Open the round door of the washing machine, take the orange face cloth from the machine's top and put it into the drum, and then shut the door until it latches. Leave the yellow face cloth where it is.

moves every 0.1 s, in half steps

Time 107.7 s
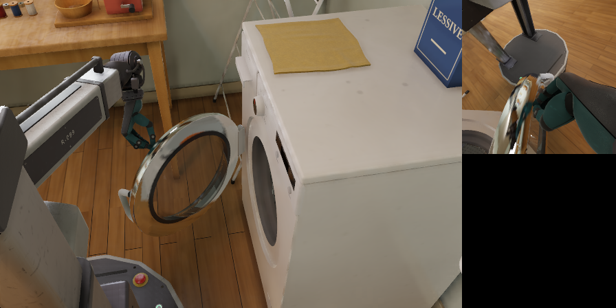C546 R441699453568566469429550451000t516543619i520558622m504558621r488562620l473563608e418650462

R558502432490502498500l499500500
R563502435490502498500
R567502440493502498500
R569502446495502497500
R572502452495502497500
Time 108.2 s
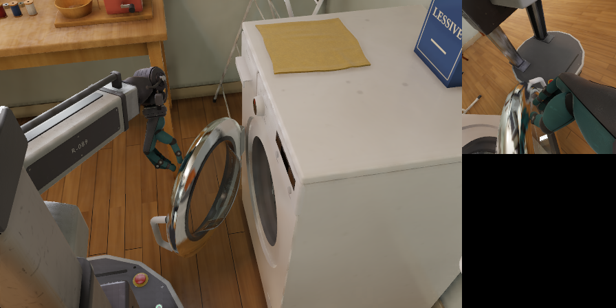C546 R458699437569563464429548449012t514534622i521561622m504561623r488562620l472563608e432652449

R571502457495500497500
R568502463496498495500
R566502470498498494500
R565502475
R562502481499498496500
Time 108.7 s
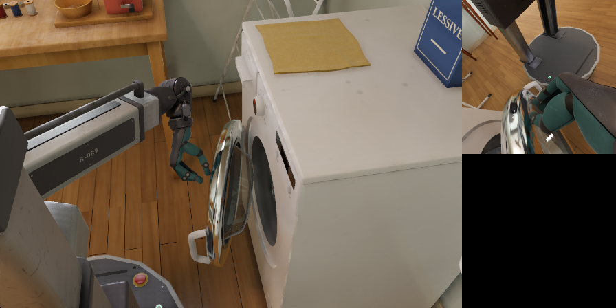C546 R476700426570560463430549448012t515534622i521561622m504561623r488562620l472563608e446654442

R557502484499496496500
R552502488499496496500
R548502489501498494500
R543500493502498496500
R539500494500496497500
